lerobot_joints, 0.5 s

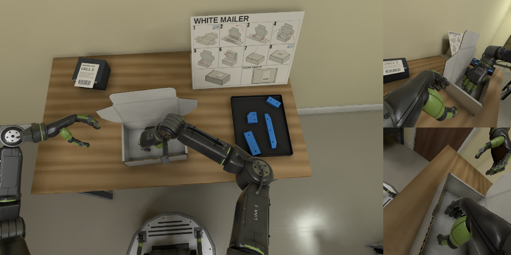R joints 65 23 -73 86 79 -69 -27, 478 -7 21, -2 -15 -99, 11 98 -15, 53, tips 15 12 124, 21 78 125, 4 80 125, -13 83 121, -28 85 109. L joints 37 42 -18 82 102 -77 -1, 507 207 132, -32 -70 -64, -88 47 -8, 55, tips 15 -12 124, 21 -82 125, 4 -81 125, -12 -82 121, -27 -85 109. Torso joints 426. Base. Camera 207 -127 938, 35 -3 -93, -7 -100 0
{"right_j1.pos": 65.0, "right_j2.pos": 22.7, "right_j3.pos": -72.6, "right_j4.pos": 85.8, "right_j5.pos": 78.8, "right_j6.pos": -69.1, "right_j7.pos": -26.6, "right_grip.pos": 55, "right_thumb_x.pos": 15.1, "right_thumb_y.pos": 11.7, "right_thumb_z.pos": 124.2, "right_index_x.pos": 21.4, "right_index_y.pos": 78.1, "right_index_z.pos": 124.7, "right_middle_x.pos": 4.0, "right_middle_y.pos": 80.2, "right_middle_z.pos": 124.7, "right_ring_x.pos": -12.6, "right_ring_y.pos": 82.6, "right_ring_z.pos": 121.3, "right_little_x.pos": -27.6, "right_little_y.pos": 84.6, "right_little_z.pos": 109.5, "left_j1.pos": 37.5, "left_j2.pos": 41.7, "left_j3.pos": -18.0, "left_j4.pos": 81.9, "left_j5.pos": 101.6, "left_j6.pos": -77.4, "left_j7.pos": -1.1, "left_grip.pos": 57, "left_thumb_x.pos": 15.1, "left_thumb_y.pos": -11.9, "left_thumb_z.pos": 124.5, "left_index_x.pos": 21.2, "left_index_y.pos": -81.9, "left_index_z.pos": 125.4, "left_middle_x.pos": 3.6, "left_middle_y.pos": -81.4, "left_middle_z.pos": 125.3, "left_ring_x.pos": -12.3, "left_ring_y.pos": -82.4, "left_ring_z.pos": 121.4, "left_little_x.pos": -27.1, "left_little_y.pos": -84.6, "left_little_z.pos": 109.0, "t1.pos": 425.8, "forward.pos": 0.0, "left.pos": 0.0, "turn_left.pos": 0.0}

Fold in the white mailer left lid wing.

{"right_j1.pos": 64.8, "right_j2.pos": 22.4, "right_j3.pos": -73.4, "right_j4.pos": 85.0, "right_j5.pos": 78.1, "right_j6.pos": -69.4, "right_j7.pos": -26.8, "right_grip.pos": 60, "right_thumb_x.pos": 15.2, "right_thumb_y.pos": 11.8, "right_thumb_z.pos": 124.2, "right_index_x.pos": 20.3, "right_index_y.pos": 86.2, "right_index_z.pos": 125.8, "right_middle_x.pos": 4.0, "right_middle_y.pos": 83.3, "right_middle_z.pos": 125.7, "right_ring_x.pos": -12.5, "right_ring_y.pos": 82.8, "right_ring_z.pos": 121.3, "right_little_x.pos": -28.0, "right_little_y.pos": 84.8, "right_little_z.pos": 109.0, "left_j1.pos": 33.2, "left_j2.pos": 39.1, "left_j3.pos": -13.2, "left_j4.pos": 77.2, "left_j5.pos": 104.3, "left_j6.pos": -68.3, "left_j7.pos": 8.2, "left_grip.pos": 57, "left_thumb_x.pos": 15.4, "left_thumb_y.pos": -11.6, "left_thumb_z.pos": 124.3, "left_index_x.pos": 21.2, "left_index_y.pos": -82.7, "left_index_z.pos": 125.6, "left_middle_x.pos": 3.7, "left_middle_y.pos": -81.4, "left_middle_z.pos": 125.3, "left_ring_x.pos": -12.2, "left_ring_y.pos": -82.6, "left_ring_z.pos": 121.4, "left_little_x.pos": -27.1, "left_little_y.pos": -84.6, "left_little_z.pos": 109.0, "t1.pos": 425.4, "forward.pos": 0.0, "left.pos": 0.0, "turn_left.pos": 0.0}
